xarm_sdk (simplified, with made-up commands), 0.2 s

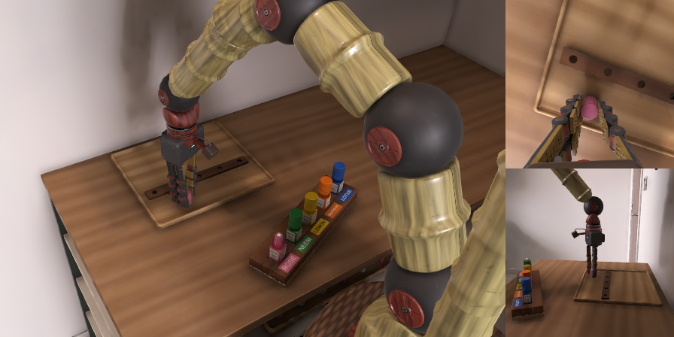R 630 -110 38, 0 0 -100, 8 -100 0, 25. Base. Camera -36 504 878, 47 -61 -65, -77 -63 4
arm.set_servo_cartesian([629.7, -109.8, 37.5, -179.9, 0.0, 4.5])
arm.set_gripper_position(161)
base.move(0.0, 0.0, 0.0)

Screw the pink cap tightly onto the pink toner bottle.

arm.set_servo_cartesian([617.9, -110.3, 65.5, -179.8, 0.1, 16.5])
arm.set_gripper_position(123)
base.move(0.0, -0.1, 0.0)
